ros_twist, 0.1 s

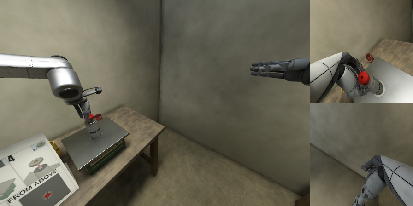R 507 -415 1230, 67 73 -11, 72 -68 -13, 104, tips 9 -10 133, 25 112 135, 7 113 135, -11 113 131. L 584 292 985, 0 0 -100, -85 -52 0, 44, tips 14 -21 134, 25 -81 135, 7 -81 136, -11 -76 131. Base. Camera 144 -8 1302, 87 -7 -50, -8 -100 0

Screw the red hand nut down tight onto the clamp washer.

right_twist: {linear: {x: 0.000, y: 0.000, z: 0.000}, angular: {x: 0.00, y: 0.00, z: 0.00}}
right_gripper: {position: 0.104}
right_thumb: {thumb_x: 0.000, thumb_y: 0.000, thumb_z: 0.000}
right_index: {index_x: 0.000, index_y: 0.000, index_z: 0.000}
right_middle: {middle_x: 0.000, middle_y: 0.000, middle_z: 0.000}
right_ring: {ring_x: 0.000, ring_y: 0.000, ring_z: 0.000}
left_twist: {linear: {x: 0.005, y: 0.002, z: -0.004}, angular: {x: 0.02, y: -0.03, z: 2.07}}
left_gripper: {position: 0.046}
left_thumb: {thumb_x: 0.000, thumb_y: 0.000, thumb_z: 0.000}
left_index: {index_x: -0.003, index_y: 0.017, index_z: -0.001}
left_middle: {middle_x: 0.000, middle_y: 0.000, middle_z: 0.000}
left_ring: {ring_x: 0.000, ring_y: 0.000, ring_z: 0.000}
cmd_vel: {linear: {x: 0.000, y: 0.000}, angular: {z: 0.00}}
